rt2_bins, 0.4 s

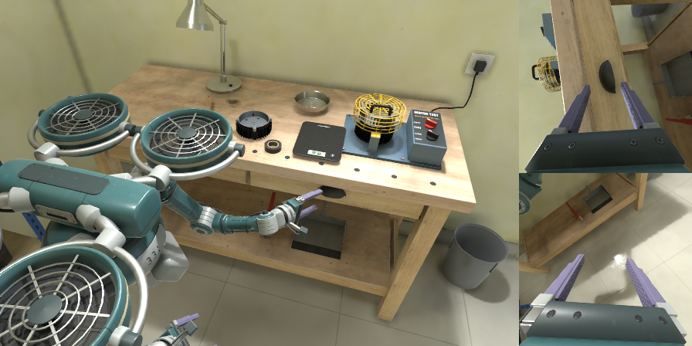R 274 -73 16, 18 67 -72, 78 -54 -32, 80. L 477 431 71, 53 82 -21, -12 -17 -98, 58. Camera 526 -406 905, -22 72 -66, 96 29 0

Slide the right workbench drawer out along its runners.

0 128 128 123 128 128 128 0 128 128 123 128 128 128 70
